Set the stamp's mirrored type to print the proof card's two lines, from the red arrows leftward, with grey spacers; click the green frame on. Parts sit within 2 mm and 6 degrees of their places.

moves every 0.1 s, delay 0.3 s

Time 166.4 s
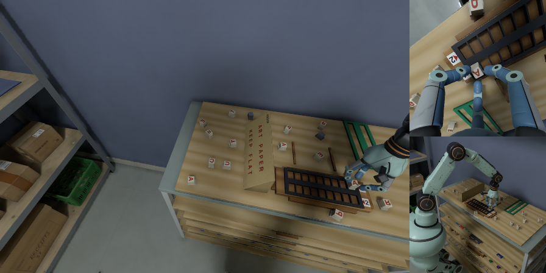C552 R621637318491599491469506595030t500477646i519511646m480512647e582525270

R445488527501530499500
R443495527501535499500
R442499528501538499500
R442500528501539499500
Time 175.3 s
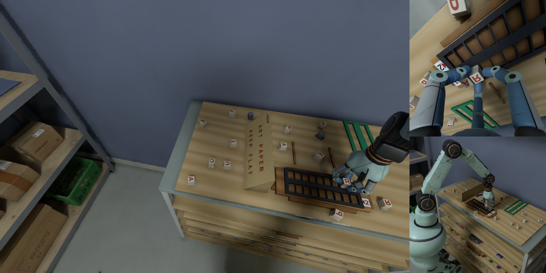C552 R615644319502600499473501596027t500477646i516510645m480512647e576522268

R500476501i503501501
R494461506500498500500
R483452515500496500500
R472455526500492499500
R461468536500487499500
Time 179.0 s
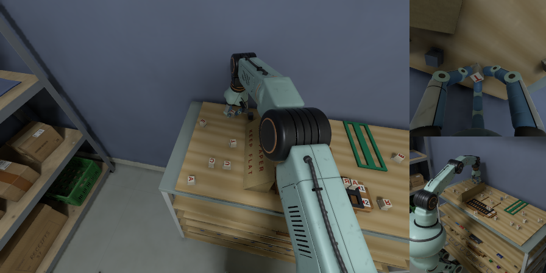C552 R530648404498599513402495522024t500480647i517510647m482511647e543571310

Rt500511496i492495495m513492495
Rm511492495
Rt500506498i496498498m507494497
Rm506493497
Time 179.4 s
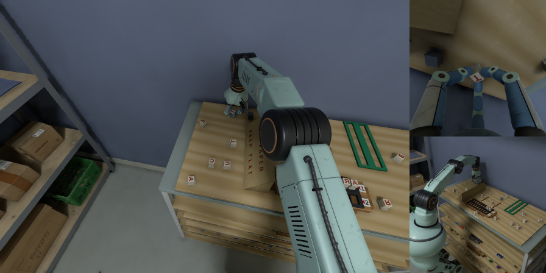C552 R530648404498599513402495521020t500481646i513507645m484511646e543571310

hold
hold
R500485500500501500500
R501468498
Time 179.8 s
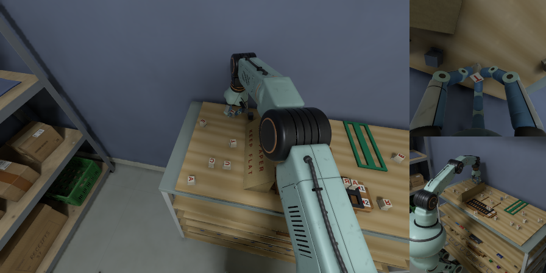C552 R530648404498599513402495521019t500481647i513507645m484511647e543571310

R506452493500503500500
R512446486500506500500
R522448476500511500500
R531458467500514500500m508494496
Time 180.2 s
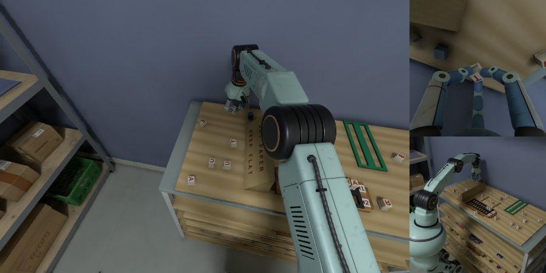C552 R531639403498599513403495523019t500481647i513507645m484511647e543568309

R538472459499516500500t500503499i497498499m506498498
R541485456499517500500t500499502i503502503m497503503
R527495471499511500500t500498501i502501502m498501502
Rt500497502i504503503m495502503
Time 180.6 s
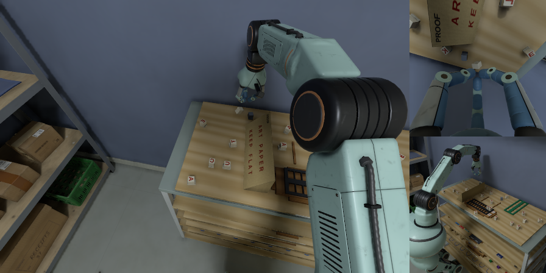C552 R542619392501599514408495539007t500487644i509505643m491505643e547547299

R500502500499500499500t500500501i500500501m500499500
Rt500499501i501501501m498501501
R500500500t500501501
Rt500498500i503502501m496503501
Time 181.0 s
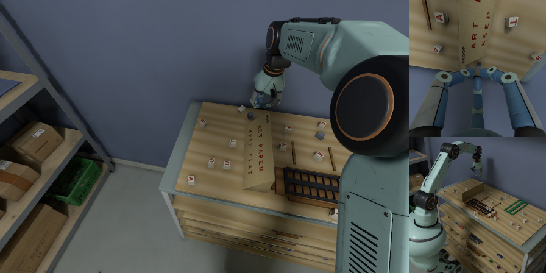C552 R551616382502599514414495551010t500485646i511506645m489506645e552534289

R495501507498497498500t500491500i509505501m491505501
R487502517496492495500
R484503522494486491500t500494500
R485504520494482488500
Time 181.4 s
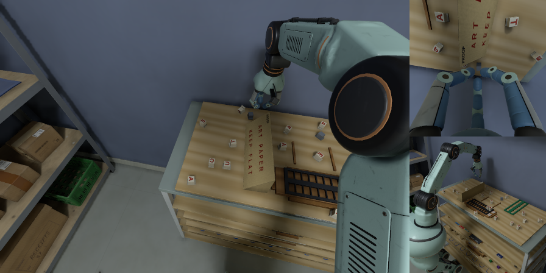C552 R551616382503599513414496550015t500484647i513508646m487507646e552534289

R487505518494481486500m499501500
R488506516494480485500
R488508515496480485500
R488510514497480485500
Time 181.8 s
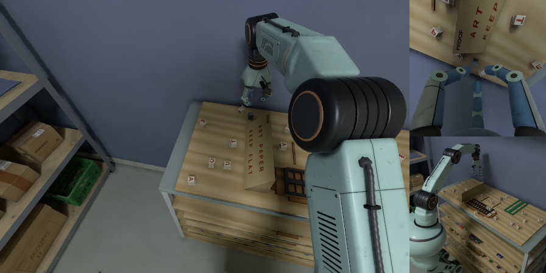C552 R545618390515599506405513530031t500477647i520512647m480511647e547547299

R490511513498481485500
R491513512499480484500
R491515511501480484500
R491516509502480484500
